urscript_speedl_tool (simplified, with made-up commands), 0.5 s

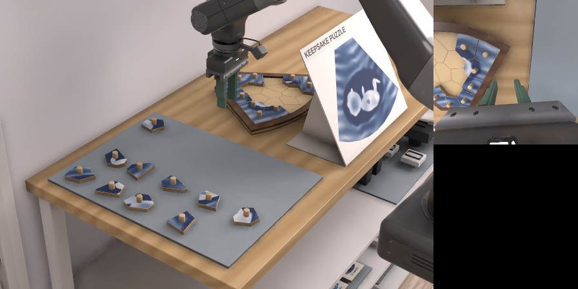R 30 809 1480, 0 100 0, -53 0 -85, 37. Base. Camera 874, 0 53 85, 100 -1 0

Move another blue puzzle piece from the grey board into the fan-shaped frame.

speedl(in_tool([0.048, 0.284, -0.001, 0.00, 0.00, 0.02]), a=5)
rq_move(170)
set_base([0.000, 0.000, 0.000])
